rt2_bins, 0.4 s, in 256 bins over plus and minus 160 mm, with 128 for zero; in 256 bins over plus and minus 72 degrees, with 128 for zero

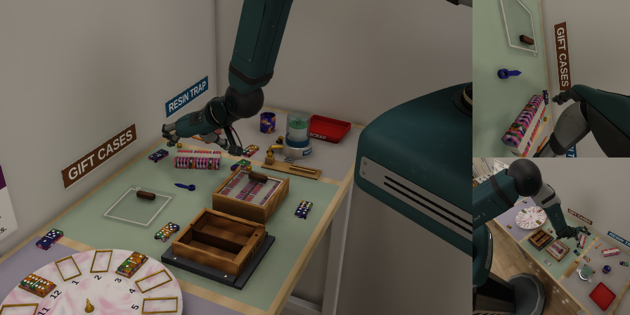R 676 100 53, 48 -38 -79, 67 74 5, 96, tips 15 -20 119, 21 110 122, 4 115 121. Base. Camera -210 597 599, 72 -49 -50, -57 -82 0

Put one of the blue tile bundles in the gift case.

0 128 128 127 126 128 129 0 128 128 128 128 128 128 128 128 128 128 128 128
